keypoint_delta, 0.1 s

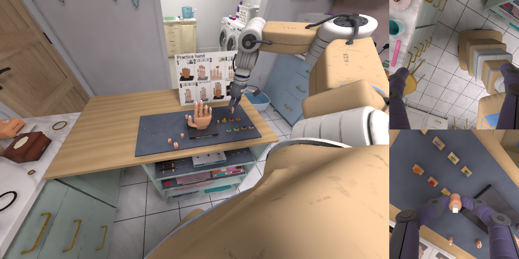R 185 407 495, 0 100 0, -62 0 -78, 11, tips 0 -13 145, 0 15 146. L -413 200 -54, 0 100 0, 76 0 65, 126, tips 0 75 146, 0 -74 147. Base. Head -40 48. Camera 537, 0 74 67, 100 0 0

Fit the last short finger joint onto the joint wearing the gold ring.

R464473494487501494511501506t500512495i500482492 L500500500500500500500500500 B500500500
